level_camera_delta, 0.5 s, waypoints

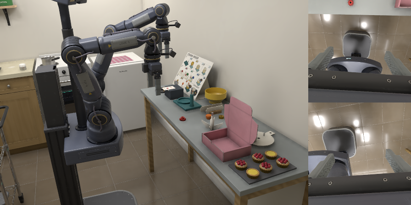R -20 404 1147, 0 100 0, 27 0 -96, 110. L 34 333 1494, 0 100 0, 27 0 -96, 110. Base. Camera 786, -2 38 92, 100 5 0

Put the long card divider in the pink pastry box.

R503501499500500500500 L503500499500500500500 B565390495
